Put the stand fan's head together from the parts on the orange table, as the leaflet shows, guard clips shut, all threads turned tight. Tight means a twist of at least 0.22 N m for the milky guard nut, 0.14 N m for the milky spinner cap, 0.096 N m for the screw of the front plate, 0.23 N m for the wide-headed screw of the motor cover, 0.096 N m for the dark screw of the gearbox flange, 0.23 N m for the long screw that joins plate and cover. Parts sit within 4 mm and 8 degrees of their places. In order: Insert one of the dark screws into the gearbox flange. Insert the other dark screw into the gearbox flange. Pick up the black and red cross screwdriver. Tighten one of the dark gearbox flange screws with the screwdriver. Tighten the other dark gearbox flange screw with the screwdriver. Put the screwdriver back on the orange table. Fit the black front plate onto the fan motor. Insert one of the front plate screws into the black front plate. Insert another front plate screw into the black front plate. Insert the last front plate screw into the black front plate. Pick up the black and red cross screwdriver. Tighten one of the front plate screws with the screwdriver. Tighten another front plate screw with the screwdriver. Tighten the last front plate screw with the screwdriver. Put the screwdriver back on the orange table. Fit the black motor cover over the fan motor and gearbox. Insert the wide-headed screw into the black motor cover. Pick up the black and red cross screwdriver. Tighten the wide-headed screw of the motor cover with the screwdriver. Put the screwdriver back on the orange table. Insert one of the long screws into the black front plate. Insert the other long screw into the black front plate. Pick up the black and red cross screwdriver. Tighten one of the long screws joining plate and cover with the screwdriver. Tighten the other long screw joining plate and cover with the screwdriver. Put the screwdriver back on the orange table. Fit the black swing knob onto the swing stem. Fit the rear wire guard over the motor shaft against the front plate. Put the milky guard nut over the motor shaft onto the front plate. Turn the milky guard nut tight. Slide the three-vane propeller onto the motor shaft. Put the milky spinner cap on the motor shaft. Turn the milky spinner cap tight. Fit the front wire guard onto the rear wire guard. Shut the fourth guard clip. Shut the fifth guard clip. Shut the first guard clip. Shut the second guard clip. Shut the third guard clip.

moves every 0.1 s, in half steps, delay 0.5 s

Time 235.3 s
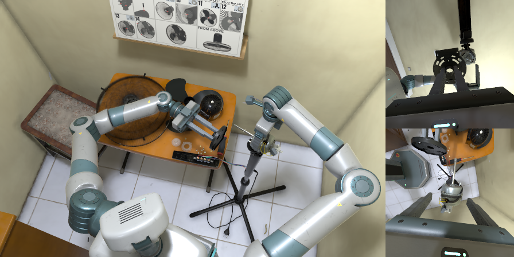C564 R556805388500600500560500580112e605744318 L512818394580501440560501580026e380817401

hold
R497522501
R498544503500498500500e499520509
R497564505500496500500
R499572506501494498500
R499574506
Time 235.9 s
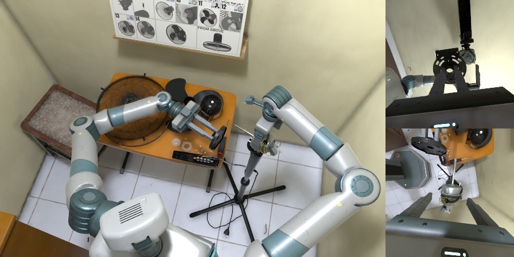C564 R556805388500600500560500580112e605744319 L512818394580501440560501580026e380817401

R499568506501496498500
R499550502 L499498497501500498500
R499528502
hold
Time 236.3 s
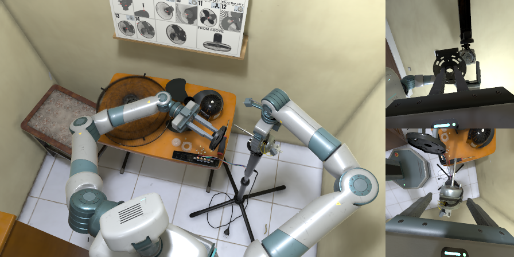C564 R555814389500600500559500581112e605747320 L512818394580501440560501580026e380817401

hold
R499498497
hold
R499498497500500500460
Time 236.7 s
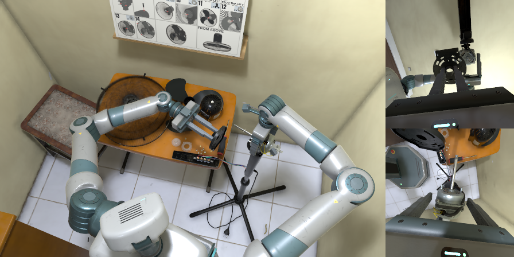C564 R555823390501600500557500582112e605752321 L512818394580501440560500580026e380817401

R499498497500500500460
R499498497500500500460
R499498497500500500490
R499498497500500500490
R499498497500500500490
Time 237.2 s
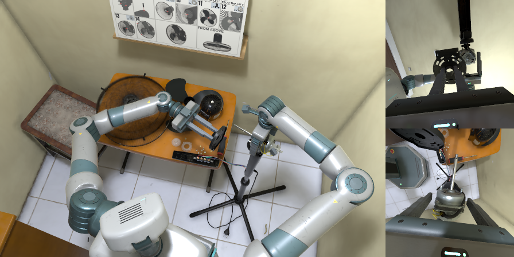C564 R555823390501600500557500582111e605753321 L512818394580500440560500580026e380817401

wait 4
L516498519500498500500e524494510
L532500543500496500500
L546502562500494500500
L552502568500494500500
L553504566502492501500
L553502559
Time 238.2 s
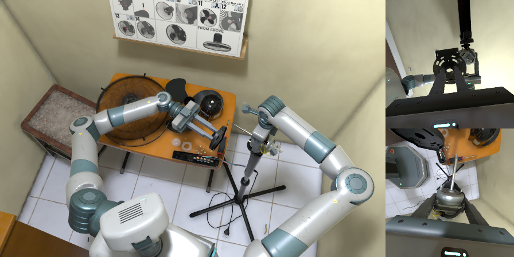C564 R555823390501600500557500582082e605753321 L512818394580500440560500580026e380817401

L550500536
L545500511500496500500
L531498496
L517498492
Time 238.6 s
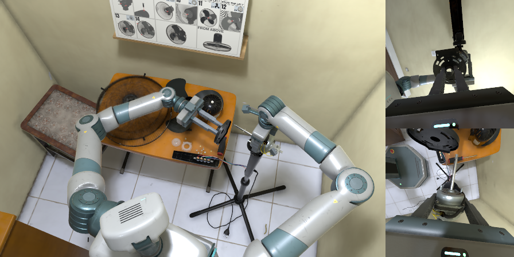C564 R555823390501600500557500582082e605753321 L519819403581500441559501581026e390816404

hold
hold
hold
L507498493
